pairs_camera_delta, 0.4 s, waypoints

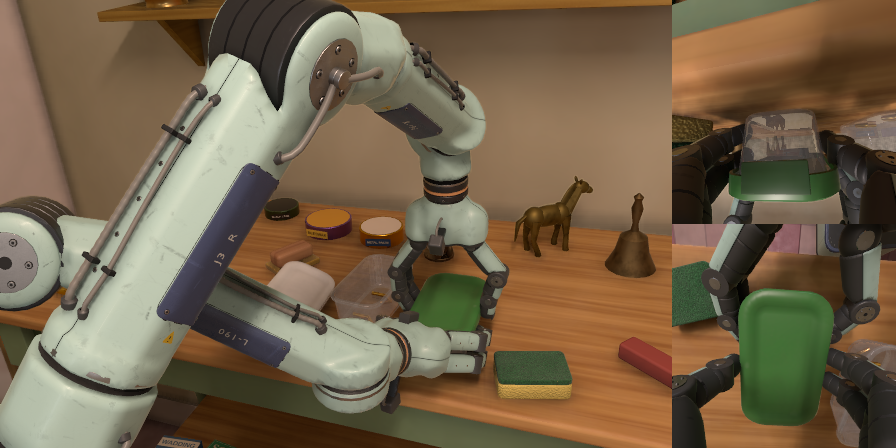R 166 113 960, 10 87 49, -93 -10 36, 91, tips 0 -59 177, 15 55 178, -15 55 178. L 157 163 944, 51 3 86, -85 -17 50, 74, tips 0 50 176, 15 -46 178, -15 -48 178. Camera 597, -8 -90 -43

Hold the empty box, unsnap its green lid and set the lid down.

R: position x=-1 y=-3 z=-2 rotation rx=+0.0 ry=-0.1 rz=+0.0 grip=-15 thumb thumb_x=+0 thumb_y=+26 thumb_z=-3 index index_x=+0 index_y=-22 index_z=-2 middle middle_x=+0 middle_y=-21 middle_z=-2 | L: position x=+0 y=+0 z=+0 rotation rx=+0.0 ry=+0.1 rz=+0.0 grip=-16 thumb thumb_x=+0 thumb_y=-26 thumb_z=-5 index index_x=+0 index_y=+24 index_z=-4 middle middle_x=+0 middle_y=+15 middle_z=-2
